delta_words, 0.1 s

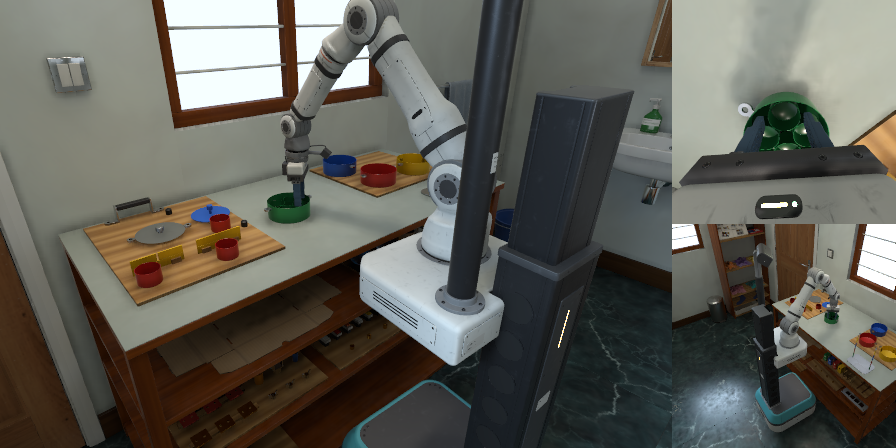R -116 484 1189, 0 100 0, -8 0 -100, 56. Base. Camera 541, 0 43 90, 100 1 0

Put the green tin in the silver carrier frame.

R left 7 up 22 away 5 ccw 4 close 40 B500500500
